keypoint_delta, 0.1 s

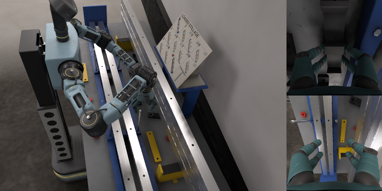R 72 906 748, 0 100 0, 96 0 26, 62, tips 19 -39 131, 19 39 131, -19 39 131, -19 -39 131. L 33 1251 1175, 0 100 1, -95 0 -32, 33, tips 19 25 130, 19 -25 130, -19 -25 130, -19 25 130. Base. Camera 1265, 6 74 67, 100 -8 0

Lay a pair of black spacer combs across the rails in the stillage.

R500500500505500502496500499t500500500i500500500m500500500r500499500 L502457501513500505486500490t500479492i500532486m500536483r500465484 B500500500
